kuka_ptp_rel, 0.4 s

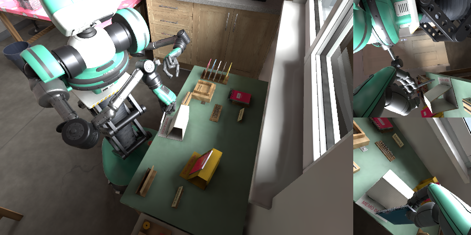R joints 78 12 -74 114 48 -105 57, 385 74 176, -5 -24 -97, 87 46 -16, 0, tips 15 41 124, 25 54 125, 6 56 125, -10 43 56, -22 42 50. L joints -34 16 56 140 120 -97 -127, 248 271 179, 73 -44 -52, 42 89 -16, 18, tips 15 -30 124, 24 -63 126, 6 -64 125, -10 -40 66, -21 -39 59. Torso joints 253. Base. Camera 821 -292 843, -44 44 -79, 73 68 -2

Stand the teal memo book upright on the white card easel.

R: PTP_REL {A1 7.77, A2 -9.74, A3 -10.96, A4 -6.90, A5 2.89, A6 1.93, A7 6.52}
R: SET_thumb({thumb_x 1.0, thumb_y 0.5, thumb_z -0.5})
R: SET_index({index_x -0.3, index_y -1.0, index_z -0.2})
L: PTP_REL {A1 -0.02, A2 -0.03, A3 -0.10, A4 -0.09, A5 -0.10, A6 -0.01, A7 -0.11}
L: GRIP(17.8)
